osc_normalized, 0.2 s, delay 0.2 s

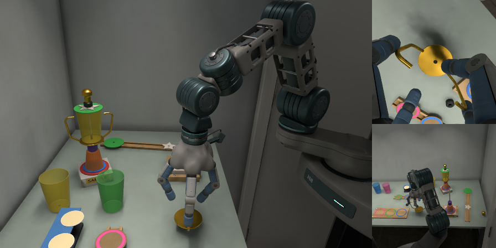R 552 -11 110, 1 -1 -100, 33 95 0, 138, tips 0 -76 158, 28 0 158, 0 81 158, -43 0 158. Base. Camera 744 498 553, -29 -86 -41, -95 30 5

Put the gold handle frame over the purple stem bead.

[0.002, -0.178, 0.231, -0.002, 0.015, 0.008, -0.54, 0.000, 0.000, 0.000, 0.000, 0.000, 0.000, 0.000, 0.000, 0.000, 0.000, 0.000, 0.000, 0.000, 0.000, 0.000]
